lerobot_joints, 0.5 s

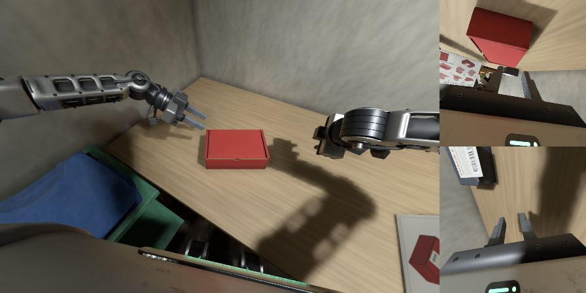R joints 101 54 -122 120 -134 68 3, 479 -257 109, 55 -17 -82, -80 17 -57, 30. L joints 82 58 -99 96 -44 43 -71, 475 142 137, 12 -79 -60, 99 15 0, 40. Torso joints 412. Base. Head 10 52. Camera 114 13 479, 61 11 -79, 18 -98 0
{"right_j1.pos": 101.2, "right_j2.pos": 54.2, "right_j3.pos": -121.6, "right_j4.pos": 120.3, "right_j5.pos": -133.9, "right_j6.pos": 67.7, "right_j7.pos": 3.3, "right_grip.pos": 28, "left_j1.pos": 82.5, "left_j2.pos": 58.2, "left_j3.pos": -99.3, "left_j4.pos": 96.1, "left_j5.pos": -44.2, "left_j6.pos": 43.4, "left_j7.pos": -71.2, "left_grip.pos": 36, "t1.pos": 412.5, "forward.pos": 0.0, "left.pos": 0.0, "turn_left.pos": 0.0, "pan.pos": 10.3, "tilt.pos": 51.9}

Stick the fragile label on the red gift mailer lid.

{"right_j1.pos": 96.2, "right_j2.pos": 68.9, "right_j3.pos": -122.2, "right_j4.pos": 116.3, "right_j5.pos": -153.3, "right_j6.pos": 60.3, "right_j7.pos": 6.5, "right_grip.pos": 28, "left_j1.pos": 88.6, "left_j2.pos": 60.2, "left_j3.pos": -103.8, "left_j4.pos": 104.3, "left_j5.pos": -52.4, "left_j6.pos": 40.6, "left_j7.pos": -59.3, "left_grip.pos": 36, "t1.pos": 410.3, "forward.pos": 0.0, "left.pos": -0.1, "turn_left.pos": 0.0, "pan.pos": 10.3, "tilt.pos": 51.9}
